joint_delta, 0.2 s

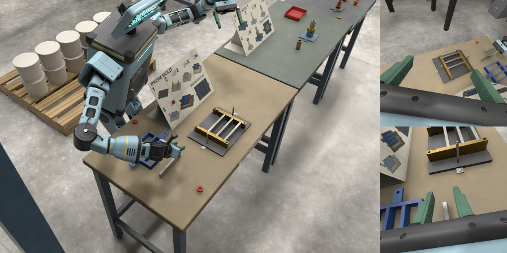R joints 72 77 -75 102 -46 49 -79, 442 -304 962, 20 78 -59, 97 -24 0, 36. L joints 95 57 -32 102 -80 84 -4, 498 276 1331, 53 -63 -57, -77 -64 0, 110. Torso joints 484. Base. Camera 879 -1332 2278, -24 65 -73, 93 36 1

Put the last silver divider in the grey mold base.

R461541513465558541406500 L501500500500500500500500 B500500500
